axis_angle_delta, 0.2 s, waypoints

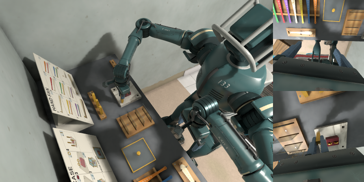R 474 -215 876, 0 0 -100, 20 -98 0, 13. L 307 173 1071, 0 0 -100, 0 -100 0, 110. Base. Camera 622 386 1768, -22 -55 -81, -95 32 4

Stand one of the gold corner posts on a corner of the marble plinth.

right position: 0.0 0.0 -1.2; rotation: 0.10 -0.80 -0.60 0.1; gripper: 0.8
left position: 0.1 0.0 0.0
base: 0.0 0.0 0.0
